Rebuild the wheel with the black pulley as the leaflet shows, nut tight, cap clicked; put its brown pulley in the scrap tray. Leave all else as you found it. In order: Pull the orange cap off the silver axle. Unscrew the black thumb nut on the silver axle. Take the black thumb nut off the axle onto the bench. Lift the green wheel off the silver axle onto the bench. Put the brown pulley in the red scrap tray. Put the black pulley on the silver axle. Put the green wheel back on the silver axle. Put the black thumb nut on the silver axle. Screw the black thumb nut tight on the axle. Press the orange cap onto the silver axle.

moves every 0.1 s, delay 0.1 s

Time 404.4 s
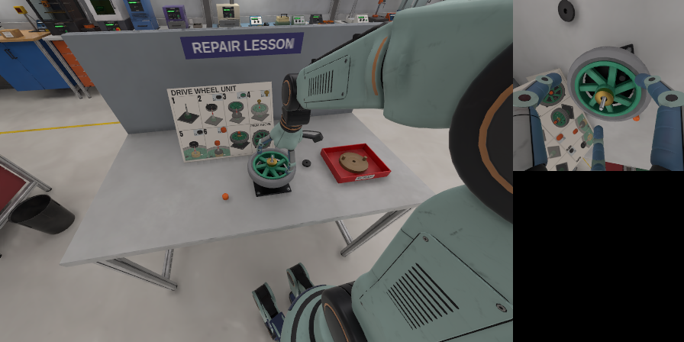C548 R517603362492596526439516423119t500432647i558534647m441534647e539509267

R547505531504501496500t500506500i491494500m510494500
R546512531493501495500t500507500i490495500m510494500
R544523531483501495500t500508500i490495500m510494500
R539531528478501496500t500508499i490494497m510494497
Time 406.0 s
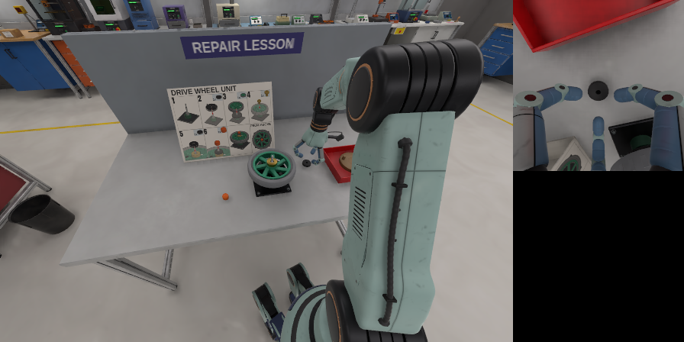C548 R553629385500600500439500420050t500467635i529517634m472516633e543526308

R499509500t500501498
R498518501
R499522501t500500499
R500521500
R500516499
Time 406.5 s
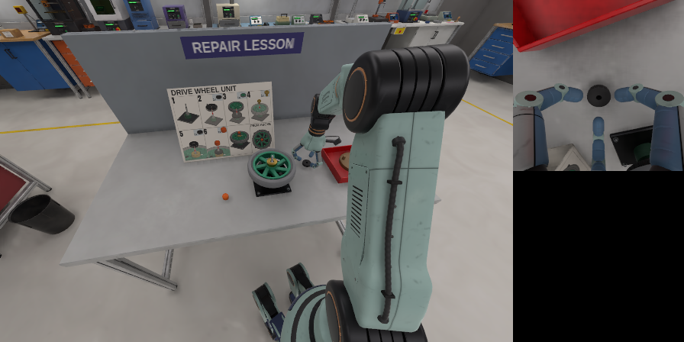C548 R552635385500600500439500420050t500467634i529517634m471517633e543528311

R500509499
R500504500
hold
hold
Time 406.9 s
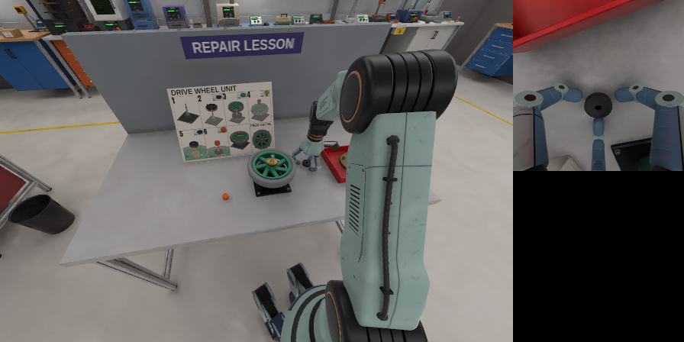C548 R552640385500600500439500420050t500467634i529517633m471517633e543530313

Rt500512499i489494499m511494499
hold
Rm510494499
Rt500502499i499499499m501499499
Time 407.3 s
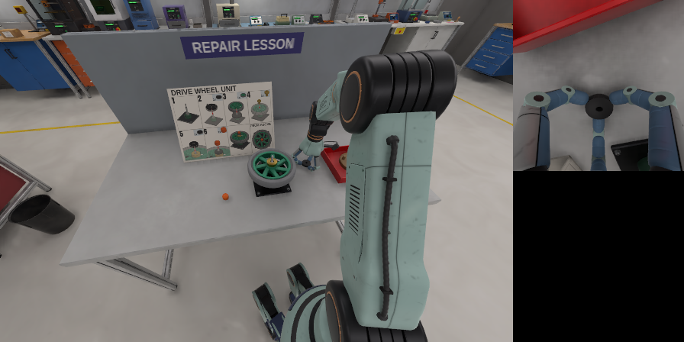C548 R552640385500600500439500420033t500477633i521513633m479512633e543530313

R500501500t500507496i492495494m508495494
Rt500514492i483490488m516490488
Rt500518489i478487483m522487483
Rt500516490i479488485
